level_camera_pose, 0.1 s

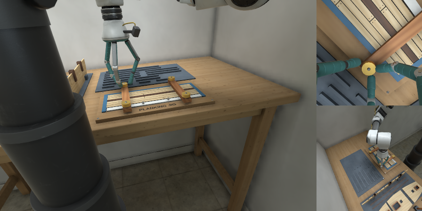R -137 207 549, 0 100 0, -86 0 -51, 26, tips 0 -24 199, 9 14 197, -14 12 198. Base. Camera 1070, -3 49 87, 100 6 0
R466552387500600500414500449026t500500500i500500500m500500500 B500500500

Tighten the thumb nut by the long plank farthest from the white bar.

R466552387500600500456500410024i500498500m501499499
